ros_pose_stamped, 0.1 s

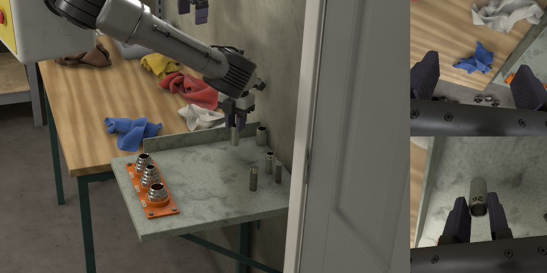R 529 -66 96, 0 0 -100, 40 -92 0, 25. L 562 239 329, 0 0 -100, 0 -100 0, 94. Camera -450 -1513 1057, 45 74 -50, 86 -51 1
right_pose: {position: {x: 0.5293, y: -0.0664, z: 0.0959}, orientation: {x: -0.979, y: -0.205, z: 0.001, w: 0.002}}
right_gripper: {position: 0.0250}
left_pose: {position: {x: 0.5623, y: 0.2395, z: 0.3287}, orientation: {x: 1.000, y: 0.000, z: 0.000, w: 0.000}}
left_gripper: {position: 0.0940}

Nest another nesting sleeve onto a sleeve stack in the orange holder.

right_pose: {position: {x: 0.5255, y: -0.0663, z: 0.0990}, orientation: {x: -0.979, y: -0.204, z: 0.000, w: 0.002}}
right_gripper: {position: 0.0142}
left_pose: {position: {x: 0.5626, y: 0.2394, z: 0.3288}, orientation: {x: 1.000, y: 0.000, z: 0.000, w: 0.000}}
